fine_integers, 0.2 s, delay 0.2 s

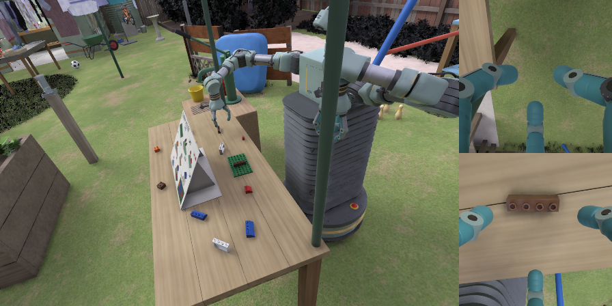R 510 -375 71, 0 0 -100, -69 -72 0, 89, tips 0 -53 147, 45 26 147, -45 26 147. L 306 359 299, 0 0 -100, -88 -47 0, 40, tips 0 28 147, 24 -14 147, -24 -14 147. Base. Camera 821 915 802, -20 -78 -60, -92 36 -16
51025,-37499,7079,-29147,11704,46,8874,0,-5262,14674,4514,2625,14677,-4533,2602,14682,30609,35858,29937,-26925,16174,-7,3954,0,2775,14662,2416,-1383,14687,-2383,-1416,14675,0,0,0

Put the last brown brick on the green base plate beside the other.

50741,-37128,4236,-29173,11876,17,8933,0,-5242,14675,4574,2611,14682,-4572,2611,14682,30638,35870,29940,-26924,16175,-11,3983,0,2777,14658,2503,-1401,14770,-2353,-1388,14677,0,11,1
